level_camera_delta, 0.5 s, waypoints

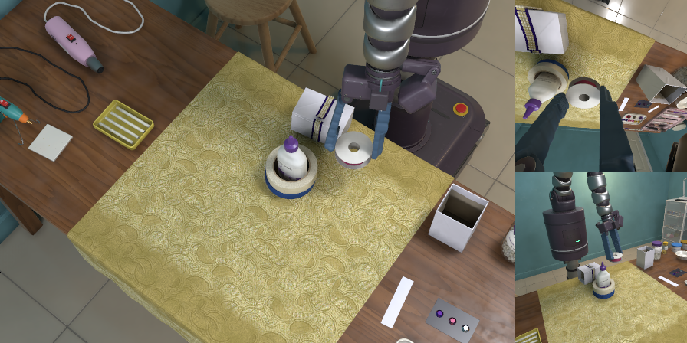R 151 1295 739, -5 94 -33, 98 -1 -19, 74. Camera 1448, -5 88 47, 100 6 0

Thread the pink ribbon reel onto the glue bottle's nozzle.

R403429509501508501481
